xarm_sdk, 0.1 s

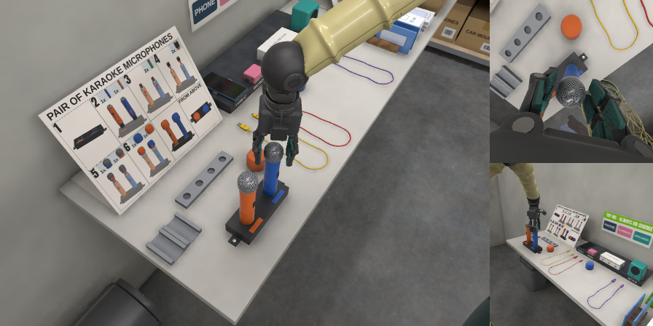R 662 95 186, 2 1 -100, -64 -77 -2, 56. Base. Camera 287 469 815, 49 -38 -79, -61 -79 1
arm.set_servo_cartesian([662.2, 94.7, 186.3, -178.9, -0.8, -40.1])
arm.set_gripper_position(423)
base.move(0.0, 0.0, 0.0)

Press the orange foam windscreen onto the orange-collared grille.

arm.set_servo_cartesian([662.6, 94.6, 186.4, -179.4, -0.7, -15.1])
